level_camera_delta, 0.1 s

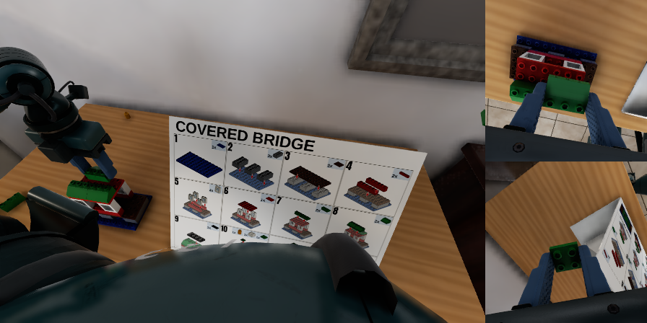R 342 180 229, 0 100 1, -52 1 -86, 31. L -302 364 279, 0 100 0, 98 0 -17, 46. Base. Head 22 50. Camera 513, 0 77 64, 100 0 0

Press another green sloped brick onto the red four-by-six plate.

R500501500500500500469 L500506500499499500491 B500500500 E500500
